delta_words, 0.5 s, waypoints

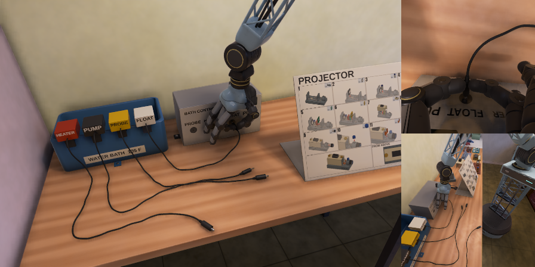R 82 557 832, -7 99 11, -95 -3 -32, 4, tips 0 -16 158, 30 95 176, 0 11 160, -30 95 176. Camera 617, -4 56 82, 100 7 0

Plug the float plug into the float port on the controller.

R left 2 up 2 away 4 close 4t500511493i500500500m500482489r500500500
